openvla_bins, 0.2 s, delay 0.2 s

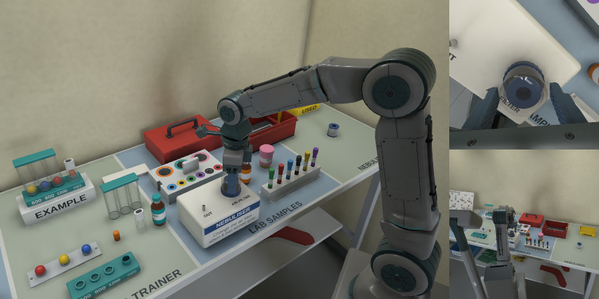R 24 85 935, -2 82 57, 13 -57 81, 63. Camera 736, 1 -82 -57

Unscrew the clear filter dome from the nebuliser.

128 128 128 128 129 128 96
